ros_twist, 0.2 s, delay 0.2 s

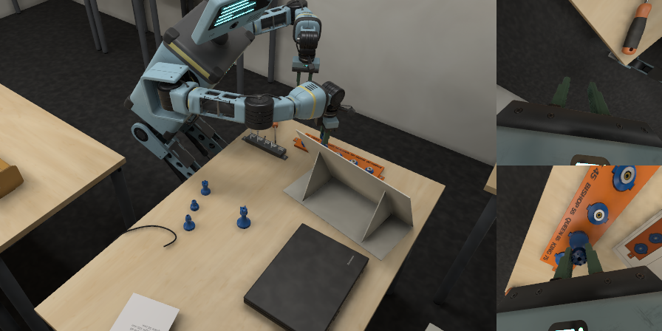R 599 -27 810, -1 -1 -100, 54 -84 1, 24. L 433 228 863, 0 0 -100, -96 -27 0, 34. Base. Camera 815 -1345 1898, -27 67 -69, 93 38 0

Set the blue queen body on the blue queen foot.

right_twist: {linear: {x: 0.000, y: 0.001, z: -0.005}, angular: {x: 0.00, y: 0.00, z: 0.00}}
right_gripper: {position: 0.000}
left_twist: {linear: {x: 0.000, y: 0.000, z: 0.000}, angular: {x: 0.00, y: 0.00, z: 0.00}}
left_gripper: {position: 0.034}
cmd_vel: {linear: {x: 0.000, y: 0.000}, angular: {z: 0.00}}
